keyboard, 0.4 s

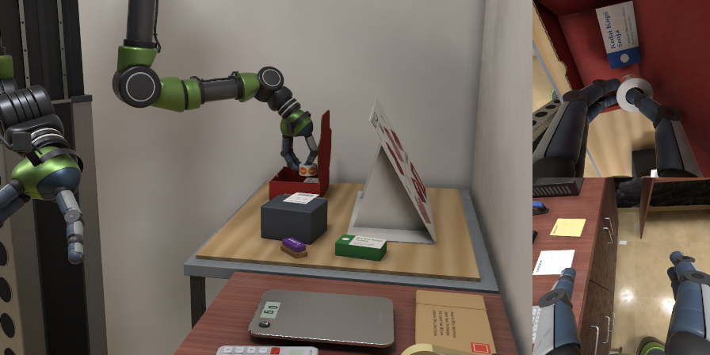R -307 270 751, -10 64 -76, -99 0 13, 126, tips 0 -75 146, 12 74 147, -12 74 147. L 95 366 1671, 15 98 11, 85 -7 -52, 5, tips 0 12 145, 12 -10 146, -12 -11 146. Base. Camera 468, 0 23 97, 100 0 0

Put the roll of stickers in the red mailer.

L> a1 f21 w1 x5
